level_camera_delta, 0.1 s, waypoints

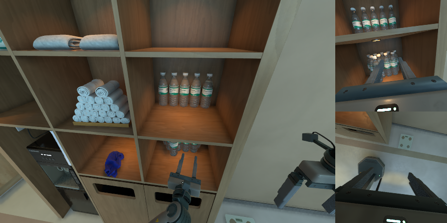R 413 435 198, 0 100 0, 99 0 -10, 128. L 109 516 446, 29 1 96, 96 -1 -29, 53. Base. Head 6 29. Camera 1639, 0 48 88, 100 0 0

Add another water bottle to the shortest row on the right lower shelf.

R500500500500500500500 L520456463501526500500 B500500500 E497498
